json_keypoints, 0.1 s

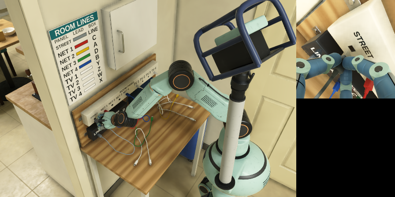R 623 289 212, 84 -1 -53, 24 -88 40, 6, tips 0 -15 146, 3 2 145, -12 8 146. Base. Camera -186 913 1200, 46 -61 -64, -80 -60 -1
{"arm": {"points": [522.0, 290.0, 276.2, 620.2, 300.8, 206.8, 626.5, 277.6, 217.2], "thumb": [0.0, -15.4, 145.7], "index": [3.2, 1.6, 144.8], "middle": [-12.1, 7.7, 146.0]}, "base": [0.0, 0.0, 0.000]}

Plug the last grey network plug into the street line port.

{"arm": {"points": [521.7, 290.1, 276.2, 620.7, 298.2, 208.0, 625.6, 280.5, 215.9], "thumb": [0.0, -7.9, 142.3], "index": [1.9, 1.4, 144.5], "middle": [-3.0, -2.2, 139.9]}}
